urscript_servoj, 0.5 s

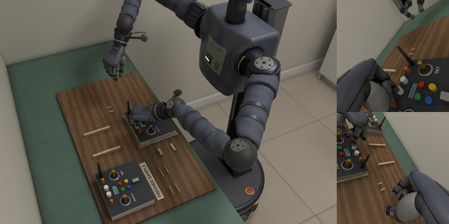R joints 120 70 -122 129 79 -46 28, 455 -214 138, 0 0 -100, 81 59 0, 7, tips 15 31 124, 16 63 126, 7 43 74, -10 40 66, -22 39 60. L joints 78 46 -98 127 25 -44 62, 464 20 69, 22 -22 -95, -66 68 -31, 0, tips 21 -44 80, 18 -45 124, 6 -43 75, -10 -40 66, -22 -39 59. Torso joints 627. Base. Camera 764 894 1018, -32 -64 -69, -90 44 1
servoj([2.0867, 1.2155, -2.1363, 2.2440, 1.3704, -0.8057, 0.4808]) # right
rq_move(236) # right
set_thumb([0.015, 0.031, 0.124]) # right
set_index([0.016, 0.063, 0.126]) # right
set_middle([0.007, 0.043, 0.074]) # right
set_ring([-0.010, 0.040, 0.066]) # right
set_little([-0.022, 0.039, 0.060]) # right
servoj([1.3528, 0.7949, -1.7166, 2.2207, 0.4398, -0.7650, 1.0783]) # left
rq_move(255) # left
set_thumb([0.021, -0.044, 0.080]) # left
set_index([0.018, -0.045, 0.124]) # left
set_middle([0.006, -0.043, 0.075]) # left
set_ring([-0.010, -0.040, 0.066]) # left
set_little([-0.022, -0.039, 0.059]) # left
set_torso([0.627])
set_base([0.000, 0.000, 0.0000])

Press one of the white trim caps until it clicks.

servoj([2.0790, 1.2048, -2.1381, 2.2275, 1.3765, -0.7977, 0.4737]) # right
rq_move(235) # right
set_thumb([0.015, 0.031, 0.125]) # right
set_index([0.015, 0.062, 0.126]) # right
set_middle([0.006, 0.043, 0.074]) # right
set_little([-0.021, 0.039, 0.059]) # right
servoj([1.3051, 0.8059, -1.7496, 2.1888, 0.3649, -0.7210, 1.0984]) # left
set_index([0.016, -0.049, 0.125]) # left
set_middle([0.006, -0.044, 0.075]) # left
set_ring([-0.010, -0.040, 0.067]) # left
set_base([0.000, 0.000, -0.0001])
